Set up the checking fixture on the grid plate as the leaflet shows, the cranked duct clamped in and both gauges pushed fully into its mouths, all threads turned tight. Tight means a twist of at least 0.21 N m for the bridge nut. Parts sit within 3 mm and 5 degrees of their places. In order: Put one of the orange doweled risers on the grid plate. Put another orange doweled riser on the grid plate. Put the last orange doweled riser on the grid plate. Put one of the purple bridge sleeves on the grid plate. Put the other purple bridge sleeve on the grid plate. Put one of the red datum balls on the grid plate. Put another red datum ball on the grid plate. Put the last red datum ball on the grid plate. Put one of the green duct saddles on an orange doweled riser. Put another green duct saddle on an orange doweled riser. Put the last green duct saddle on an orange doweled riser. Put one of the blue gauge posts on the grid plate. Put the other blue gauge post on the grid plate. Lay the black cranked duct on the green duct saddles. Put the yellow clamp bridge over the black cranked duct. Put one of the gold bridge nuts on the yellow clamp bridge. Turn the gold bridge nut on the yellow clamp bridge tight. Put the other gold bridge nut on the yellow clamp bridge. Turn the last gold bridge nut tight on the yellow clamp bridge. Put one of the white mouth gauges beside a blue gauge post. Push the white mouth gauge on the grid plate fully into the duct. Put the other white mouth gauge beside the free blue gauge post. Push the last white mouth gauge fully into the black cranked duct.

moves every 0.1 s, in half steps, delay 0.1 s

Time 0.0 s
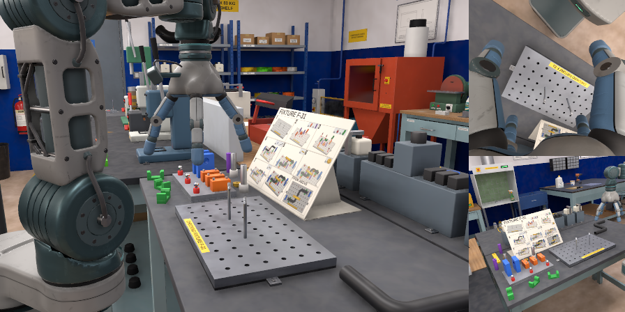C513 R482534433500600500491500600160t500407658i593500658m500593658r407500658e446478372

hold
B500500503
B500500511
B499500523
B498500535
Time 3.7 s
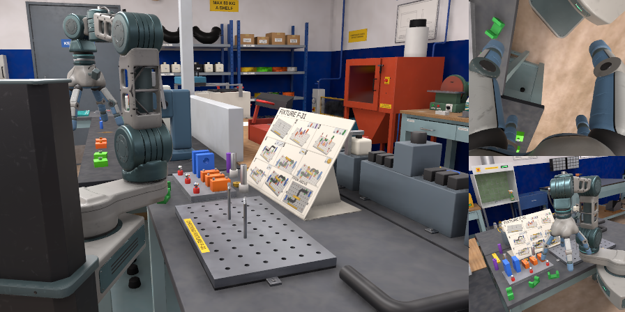C513 R390534535500600500401500511160t500407658i593500658m500593658r407500658e443478485

B537502552
B530502541
B523501530
B515501519
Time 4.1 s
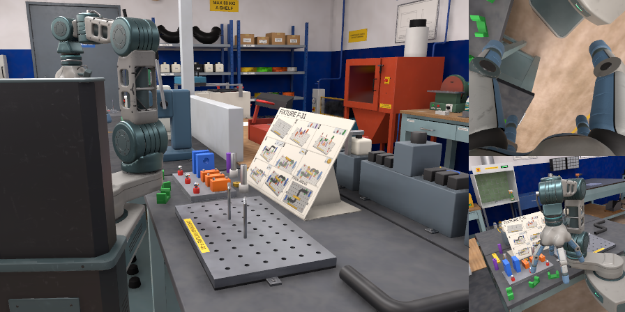C513 R376534546500600500400500496160t500407658i593500658m500593658r407500658e436478506

B507501508
R503498499
hold
hold
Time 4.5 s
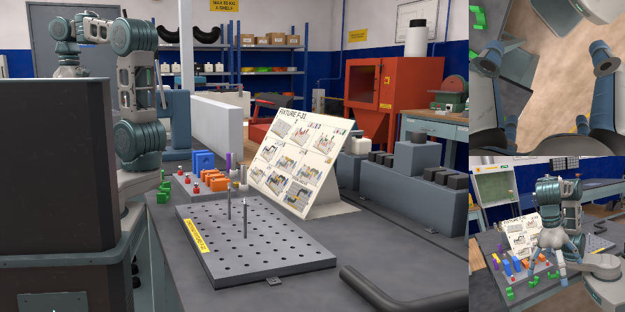C513 R375534548500600500400500494160t500407658i593500658m500593658r407500658e434478511

R500500500
hold
hold
hold
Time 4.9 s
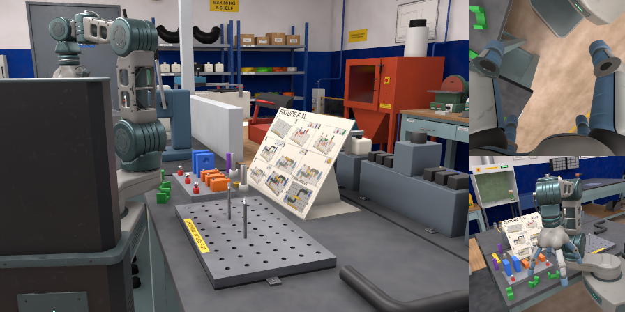C513 R374534548500600500400500493160t500407658i593500658m500593658r407500658e434478511

R500496500 B500500500
R500486500e500486500
R500472500e500472500
R500468500e500466500
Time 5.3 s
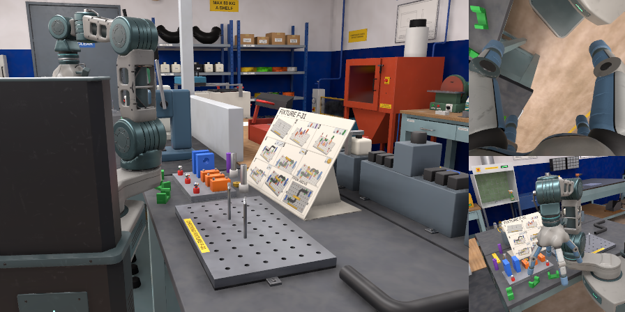C513 R374532548500600500400500493160t500407658i593500658m500593658r407500658e434477511

R500478500e500478500
hold
hold
hold
hold
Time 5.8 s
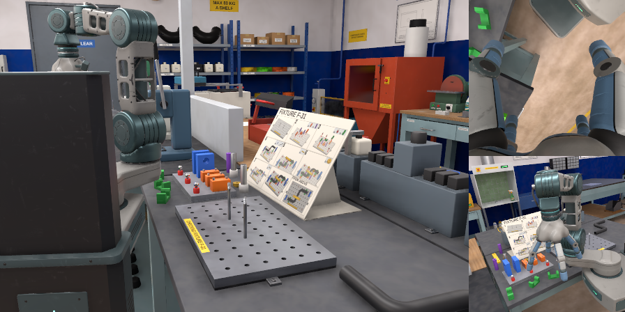C513 R374529548500600500400500493160t500407658i593500658m500593658r407500658e434473511

E498500
E485498
E460495
E428491
E397487
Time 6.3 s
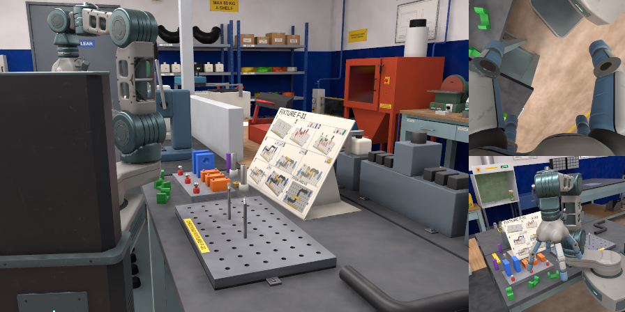C513 R374528548500600500400500493160t500407658i593500658m500593658r407500658e434473511

E373483
E357481
E351481
E355481
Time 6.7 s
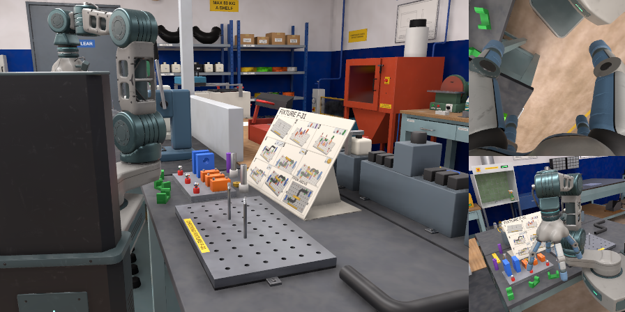C513 R374528548500600500400500493160t500407658i593500658m500593658r407500658e434473511

E370483
E394486
E426491
hold
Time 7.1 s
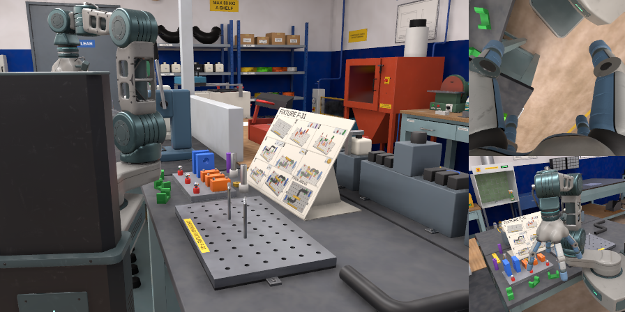C513 R374528548500600500400500493160t500407658i593500658m500593658r407500658e434473511

hold
hold
hold
hold
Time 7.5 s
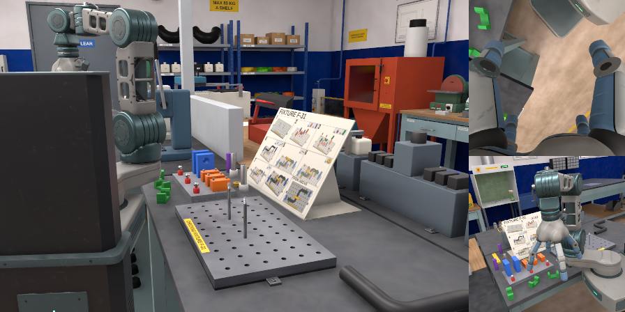C513 R374528548500600500400500493160t500407658i593500658m500593658r407500658e434473511

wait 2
R517496500500506500500t500509500i491500500m500491500r509500500
R538494502500512500500t500512500i488500500m500488500r512500500e532500478
R565506501500522500500t500511500i489500500m500489500r511500500
R588524500500530500500t500511499i490500499m500490499r510500499
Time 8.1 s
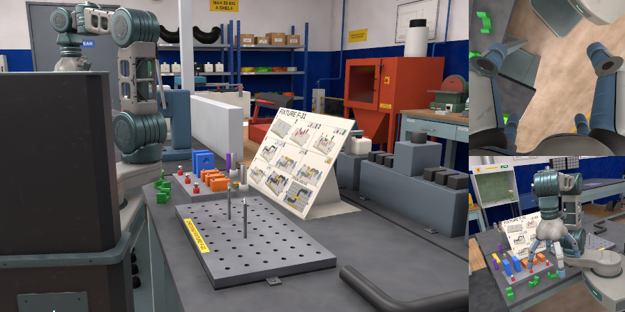C513 R378528549500600500400500498153t500414658i587500658m500587658r413500658e437473509

R605538503500544500500t500511500i489500500m500489500r511500500
R617546504500554500500t500511500i489500500m500489500r511500500
R624548504501564498500t500512500i489500500m500489500r511500500
R624548504501568498500t500511500i489500500m500489500r511500500
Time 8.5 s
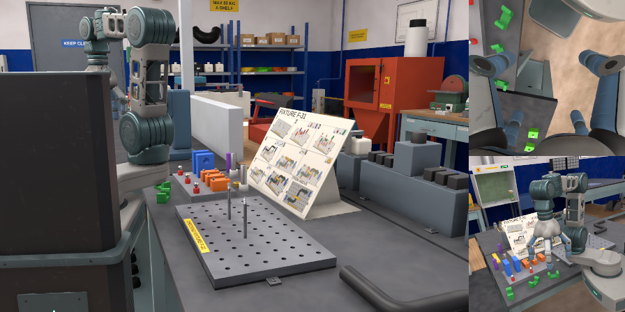C513 R399535549499600500404499527127t500428658i574500658m500574658r426500658e449474497

R623550503501572498500t500511500i489500500m500489500r511500500
R621550501498574499500t500512500i489500500m500489500r511500500
R620550503498576499500t500512500i489500500m500489500r511500500
R619550505501576498500t500512500i489500500m500489500r511500500
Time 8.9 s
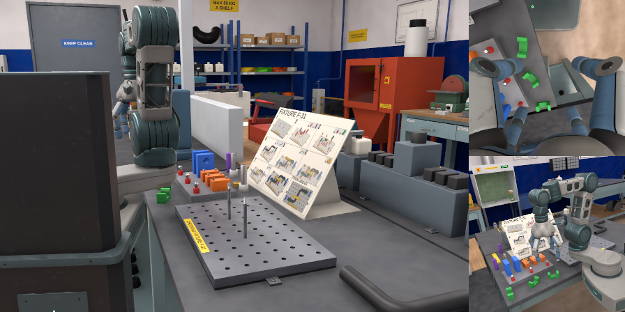C513 R425546550499600500430500572101t500441658i562500658m500562658r438500658e453475484

R621550504501576498500t500512500i488500500m500488500r512500500
R623550503500574497500t500512500i488500500m500488500r512500500e495490507
R623550505500572497500t500513500i488500500m500488500r512500500
R623550505501568498500t500506500i487500500m500487500r513500500
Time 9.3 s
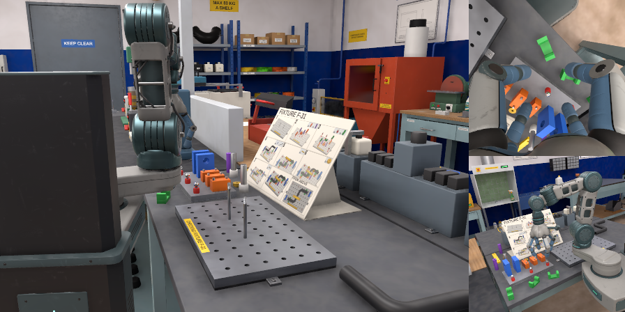C513 R450557551499600499478500598073t500456658i549500658m500549658r451500658e450473481

R619548505501560498500i497500500m500497500r503500500
R611548505501552498500t500509497i487500496m500487496r513500496
R596546506502542497500t500502500i496500500m500496500r504500500
R577542505501530496500t500509497i485500496m500485496r515500496
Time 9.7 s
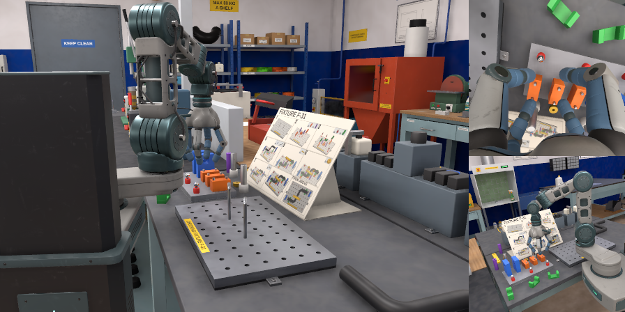C513 R476567551499600499523501597056t500464657i539500658m500539658r461500658e453473490

R548538504500518497500t500497501i501500501m500501501r499500501
R524532504501510498500i502500501m500502501r498500501
R508520503
hold
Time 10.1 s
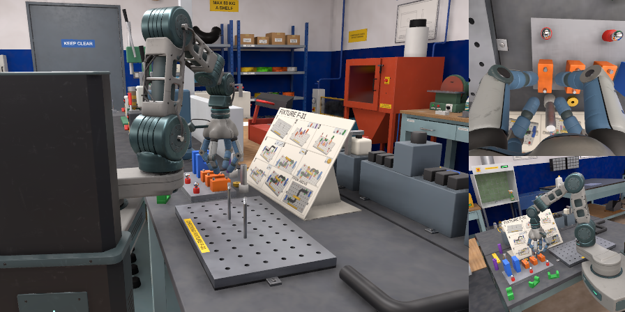C513 R487576552499600500539501592046t500467657i532500656m500532656r468500656e458474497

hold
hold
hold
R497512498500502500500
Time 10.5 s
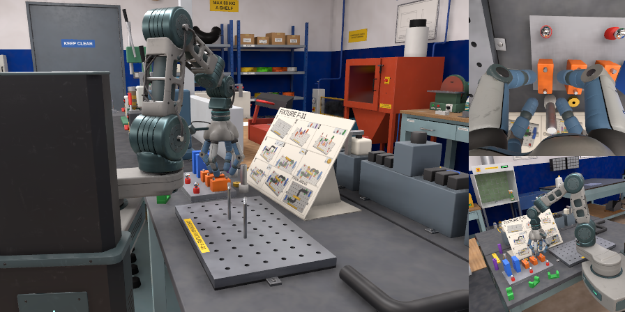C513 R487577552500600500539500592050t500465657i535500657m500535657r465500657e459474497

R493528495500504500500
R493538495
R496542495t500504500i495500500m500495500r505500500
R498538496
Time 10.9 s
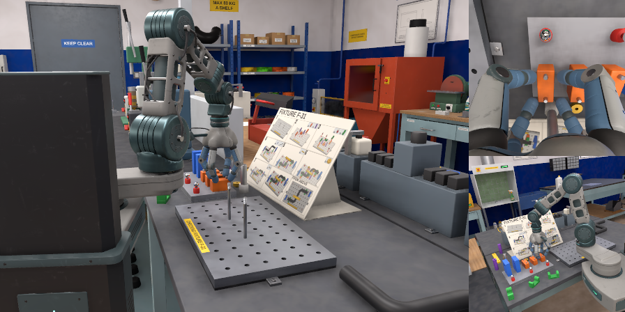C513 R486583551500600500541500591050t500465657i535500657m500535657r465500657e459474499

R498530499t500504500r505500500
R500516500t500499500i499500500m500499500r501500500
Rt500505498i492500497m500492497r509500497
Rt500511496i483500493m500483493r517500493
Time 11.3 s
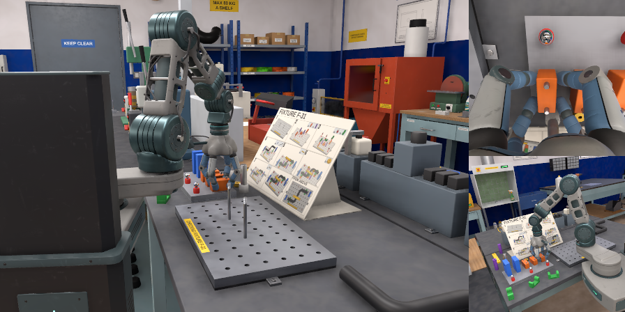C513 R486588551500600500541500591044t500468657i531500658m500531658r469500658e461475503

Rt500515494i477500490m500477490r523500490
Rr522500490
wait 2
R500480500500502500500
R501458496500504500500
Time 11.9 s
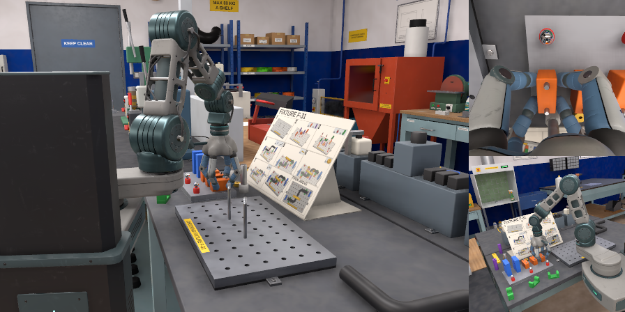C513 R486588551500600500541500591039t500470656i529500657m500529657r471500657e461475503

R508450474501510498500
R519454448501520498500
R532458412501538498500e481492411
R541460389503552500500
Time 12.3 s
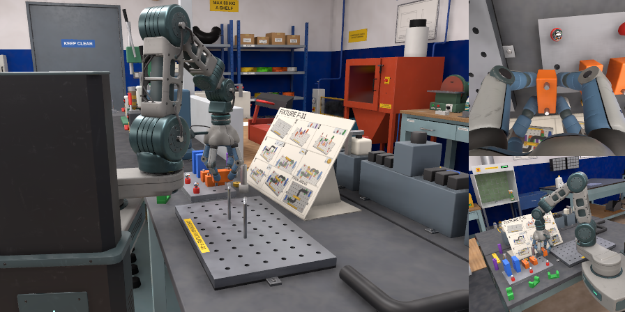C513 R489578543501600501551498586039t500470656i529500657m500529657r471500657e457473493

R544462374503564500500
R545464373499570502500
R544464377498574503500
R546464378498576503500
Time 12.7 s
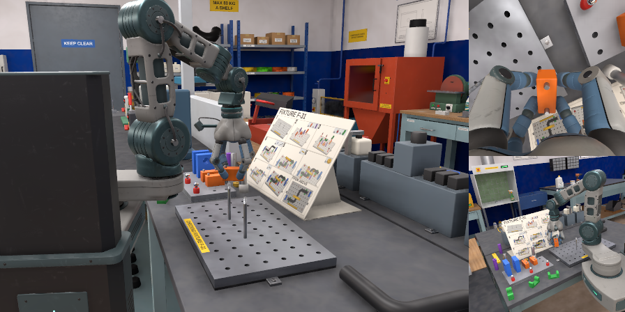C513 R499570517501600502584498554039t500470656i529500657m500529657r471500657e451473474

R543468379499576502500e476502461
R536474381499574502500e481502467
R525486388497566500500e483502476
R509502399497556500500
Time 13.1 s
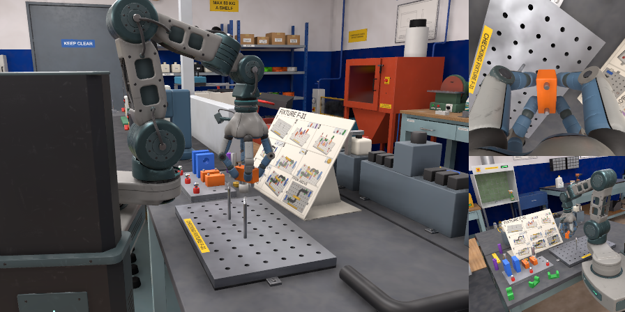C513 R507563492500600501600500502039t500471656i529500657m500529657r471500657e445473465

R485528416497546500500
R469548432499542502500
R463562452499536502500
R466568464498530499500e504498473
